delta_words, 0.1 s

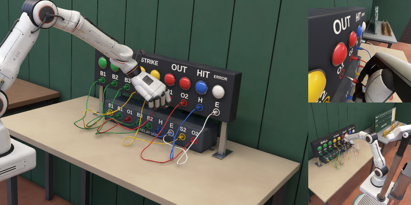R 67 582 1767, 24 88 41, 78 7 -62, 0, tips 25 51 154, 26 77 157, 10 64 89, -15 62 79, -32 60 72. Base. Camera 755, 2 30 95, 100 -7 0

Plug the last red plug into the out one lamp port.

R right 3 down 2 away 5 tipaway 0t503518491i504483490m500500500r500500500l501500500 B500500500
